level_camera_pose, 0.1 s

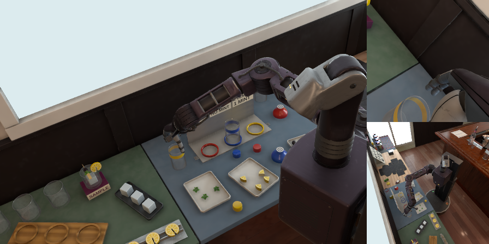R -156 856 893, 0 100 0, -62 0 78, 72, tips 13 -3 105, 20 82 106, 5 82 106, -9 34 55, -19 34 49. Base. Camera 966, -9 64 76, 99 14 0
R461714473500600500438500578072t500500500i500500500m500500500r500500500l500500500 B500500500

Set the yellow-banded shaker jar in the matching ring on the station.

R461715473500600500438500578073
